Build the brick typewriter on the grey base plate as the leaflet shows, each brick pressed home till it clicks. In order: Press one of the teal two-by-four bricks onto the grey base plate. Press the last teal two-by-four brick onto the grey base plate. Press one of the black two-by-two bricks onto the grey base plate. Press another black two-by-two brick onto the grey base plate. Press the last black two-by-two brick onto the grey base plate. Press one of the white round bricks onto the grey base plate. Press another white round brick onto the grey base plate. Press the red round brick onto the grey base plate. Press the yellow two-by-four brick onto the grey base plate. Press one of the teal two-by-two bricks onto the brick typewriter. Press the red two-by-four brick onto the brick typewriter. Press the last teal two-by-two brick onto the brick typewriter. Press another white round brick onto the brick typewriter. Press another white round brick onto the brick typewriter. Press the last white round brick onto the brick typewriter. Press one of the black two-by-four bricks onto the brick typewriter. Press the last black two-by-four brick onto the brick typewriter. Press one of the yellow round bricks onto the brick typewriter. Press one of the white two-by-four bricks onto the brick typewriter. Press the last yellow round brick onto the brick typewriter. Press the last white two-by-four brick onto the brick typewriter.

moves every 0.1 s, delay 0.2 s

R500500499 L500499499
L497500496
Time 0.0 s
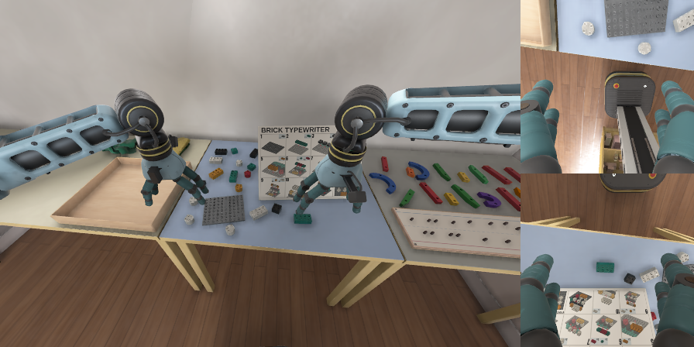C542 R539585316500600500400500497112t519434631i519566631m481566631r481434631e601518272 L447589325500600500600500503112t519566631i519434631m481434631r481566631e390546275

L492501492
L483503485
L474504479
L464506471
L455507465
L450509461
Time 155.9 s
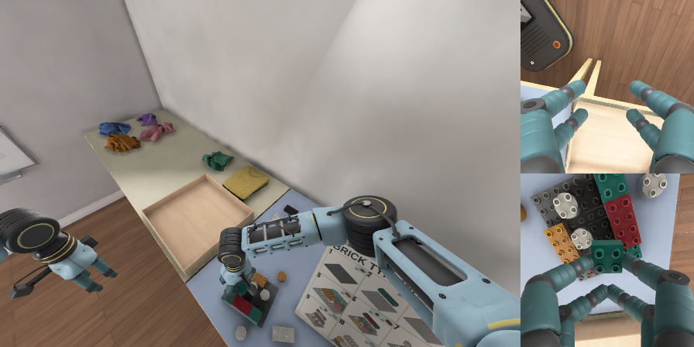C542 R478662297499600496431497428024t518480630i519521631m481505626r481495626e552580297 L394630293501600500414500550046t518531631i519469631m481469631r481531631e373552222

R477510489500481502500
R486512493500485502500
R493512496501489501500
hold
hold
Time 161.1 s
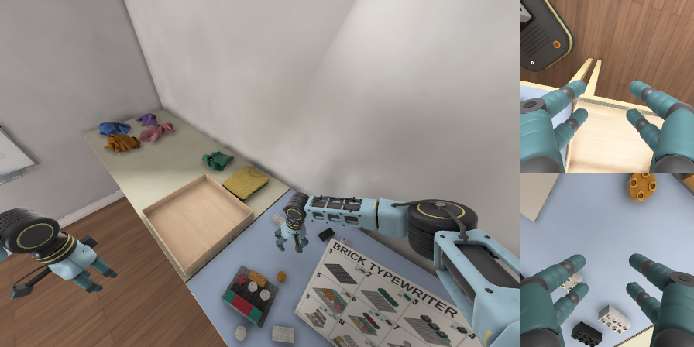C542 R533667334500600498400500500046t518469631i519531631m481530631r481469631e586577292 L393630293501600500414501550046t518531631i519469631m481469631r481531631e373552222

R560505516501524499500e522499488
R561504511501524499500e523499487
R562504508501525499500e523498486
R562503505500525500500
R563503504500525500500
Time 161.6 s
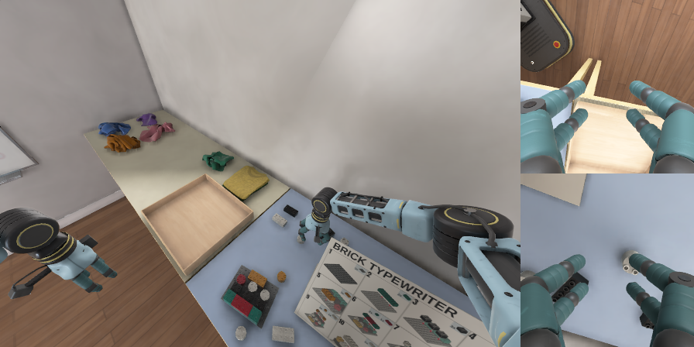C542 R560670341500600499407500538046t518469631i519531631m481530631r481469631e596576287 L393630293501600500414501550046t518531631i519469631m481469631r481531631e373552222

R562503504500525500500
R560504504501524499500
R555505503501522499500
R547506502501519499500
R535507502501514499500
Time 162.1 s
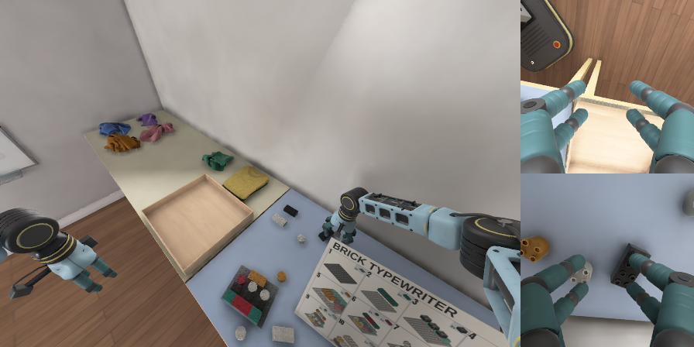C542 R584671343500600499425500566046t518469631i519531631m481530631r481469631e603576281 L393630293501600500414500550046t518531631i519469631m481469631r481531631e373552222

R523508501500510500500
R512506500
R505503499500503500500
hold
R501500499
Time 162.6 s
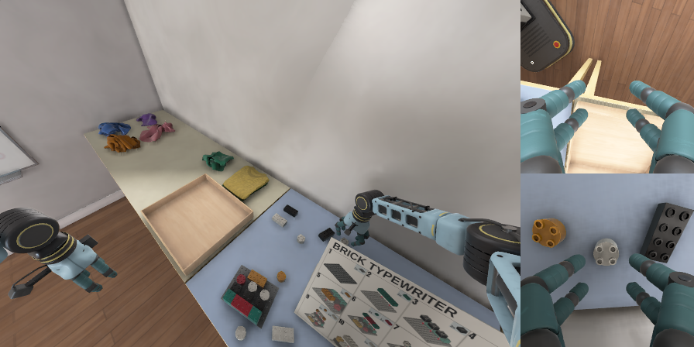C542 R591674344500600499433500574046t518469631i519531631m481530631r481469631e603578280 L393630293501600500414500550046t518531631i519469631m481469631r481531631e373552222

hold
hold
R500507500501500500500
R500513500t500504500i500496500m500497500r500503500
R500515500t500507499i500488498m500489498r500511498
R500513499t500503500i500496500m500497500r500503500
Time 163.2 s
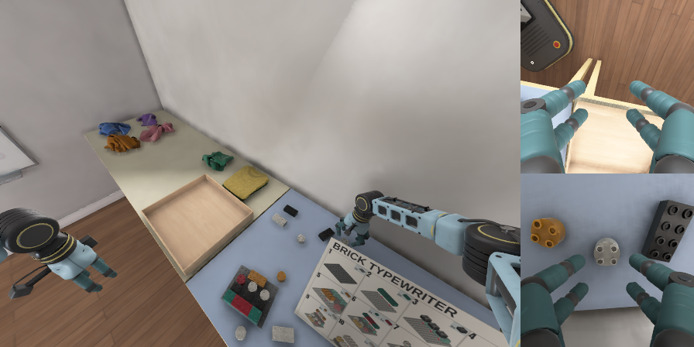C542 R592676344500600500434500575043t518471631i519530631m481530631r481470631e603579281 L393630293501600500414500550046t518531631i519469631m481469631r481531631e373552222

Rt500509498i500485497m500485497r500515497e494502504
Rt500499501i500503501m500503501r500497501
Rm500503501r500497501
R500500499i500503501m500499502r500501502
Rt500511497i500482495m500483495r500517495
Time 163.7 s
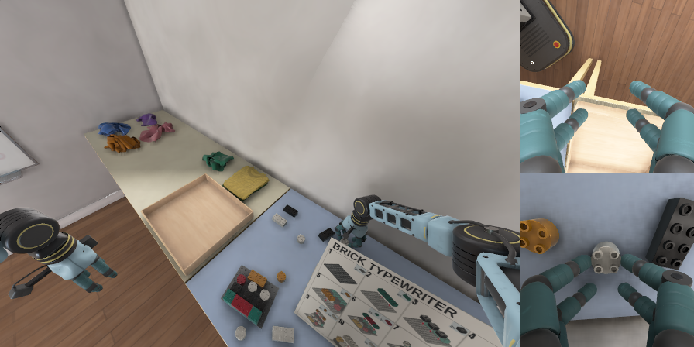C542 R592679344500600500434500575033t518475631i519524631m481523630r481477630e601580282 L393630293501600500414500550046t518531631i519469631m481469631r481531631e373552222

Rt500525490i500463483m500464483r500536483
R501501499t500504500i500496500m500499500r500501500
Rt500509498i500486496m500494499r500505499
R500500499t500519493i500470486m500485493r500515493
Rt500526489i500463479m500474484r500526484
